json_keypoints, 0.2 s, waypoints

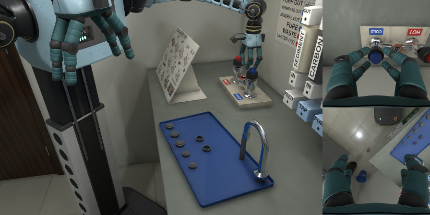R 366 -186 445, 0 0 -100, 0 100 0, 112, tips 19 -66 131, 19 66 131, -19 66 131, -19 -66 131. L 385 567 186, 0 0 -100, -69 72 0, 25, tips 18 21 131, 19 -20 131, -19 -21 131, -19 21 131. Base. Camera 717 -435 586, -56 66 -51, 79 61 -7
{"right": {"points": [366.2, -186.4, 564.6, 366.0, -252.3, 444.6, 366.0, -120.6, 444.6], "thumb": [18.6, -65.9, 131.2], "index": [18.6, 65.7, 131.2], "middle": [-18.6, 65.7, 131.2], "ring": [-18.6, -65.7, 131.2]}, "left": {"points": [385.9, 566.4, 305.5, 369.9, 583.0, 185.6, 401.1, 550.3, 185.4], "thumb": [18.2, 21.0, 131.2], "index": [18.6, -20.3, 130.9], "middle": [-18.6, -20.7, 131.2], "ring": [-18.6, 20.8, 131.4]}, "base": [0.0, 0.0, 0.000]}

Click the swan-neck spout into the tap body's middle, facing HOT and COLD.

{"right": {"points": [366.2, -186.6, 564.6, 366.0, -252.4, 444.6, 365.9, -120.7, 444.6]}, "left": {"points": [388.8, 558.1, 312.0, 376.3, 581.1, 191.9, 401.9, 534.2, 192.1], "thumb": [18.2, 25.0, 131.2], "index": [18.6, -25.3, 130.9], "middle": [-18.6, -24.7, 131.2], "ring": [-18.6, 24.8, 131.4]}}
